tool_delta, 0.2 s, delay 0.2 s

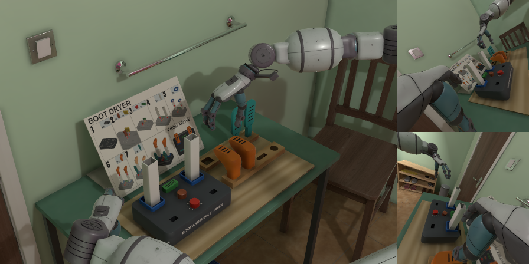R 88 931 1377, -7 98 -18, -93 -13 -33, 73, tips 21 11 153, 30 104 155, 6 105 155. L -220 970 945, 0 91 42, 0 42 -91, 119, tips 22 14 152, 30 -130 154, 6 -130 154. Base. Camera 1183, 0 58 82, 100 0 0

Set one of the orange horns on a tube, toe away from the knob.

R489474546512493468499t500500500i500500500 L500500500 B500500500
